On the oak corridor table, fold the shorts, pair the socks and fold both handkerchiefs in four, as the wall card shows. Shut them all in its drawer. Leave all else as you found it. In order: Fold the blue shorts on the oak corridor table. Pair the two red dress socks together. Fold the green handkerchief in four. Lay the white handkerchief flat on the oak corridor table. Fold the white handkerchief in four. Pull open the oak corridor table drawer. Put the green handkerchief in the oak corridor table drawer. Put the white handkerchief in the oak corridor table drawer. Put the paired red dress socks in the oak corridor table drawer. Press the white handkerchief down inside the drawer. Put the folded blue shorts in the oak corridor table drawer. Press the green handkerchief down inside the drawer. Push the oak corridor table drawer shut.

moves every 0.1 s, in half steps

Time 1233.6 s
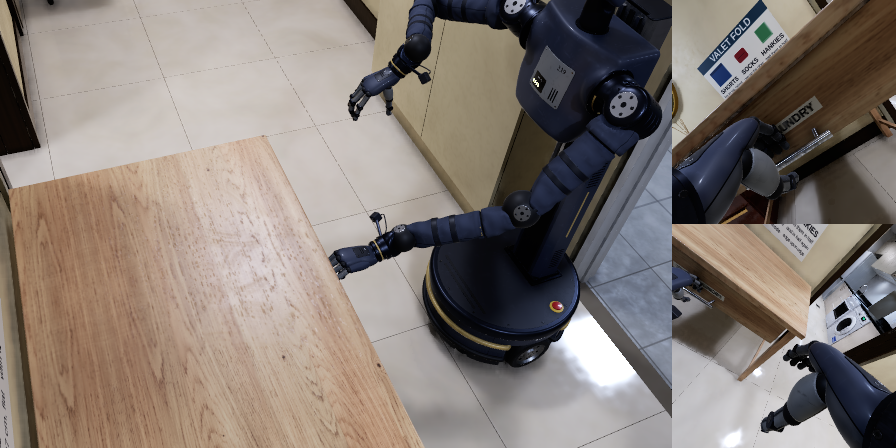C548 R545790618494600498406493467090t515494625i521599625m504599625r488600622l473598606e588751707 L519847514447582478576557531036t515479624i521428625m504427625r487428622l472425609e635786527

Lm500497501
L502498501
L510484503m500498501
L519468507
L532458511501500498500m500502500e553522463
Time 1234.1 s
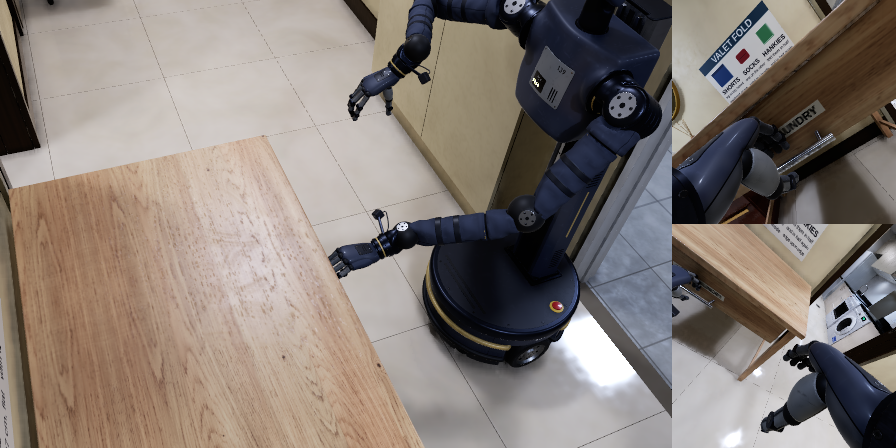C548 R545790618494600498406493467090t515494625i521599625m504599625r488600622l473598606e588751707 L521843515447582478576557531037t515479624i521428625m504425626r487428622l472425609e639789524

L542450514502500496500
L551450514503500493500m500502499
L549456513503500493500
L531474508503502495500
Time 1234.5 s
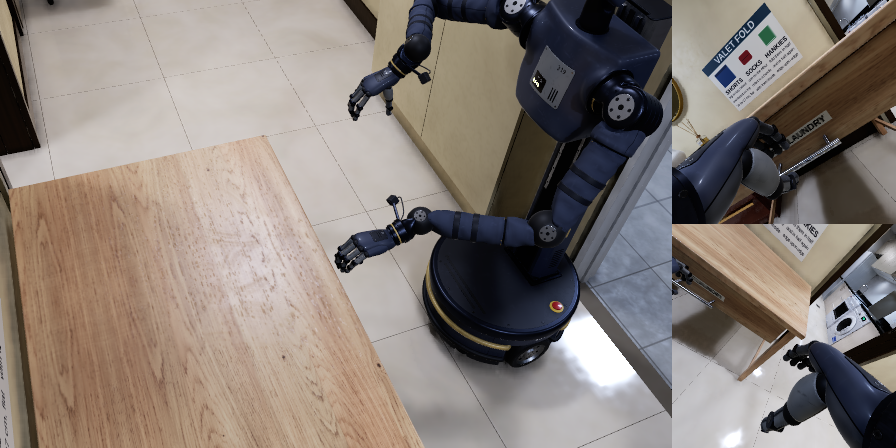C548 R545790618494600498406493467090t515494625i521599625m504599625r488600622l473598606e588751707 L531833517450584479578554533036t515479624i521428625m504427625r487428622l472425609e651792515

hold
L500500500
hold
hold
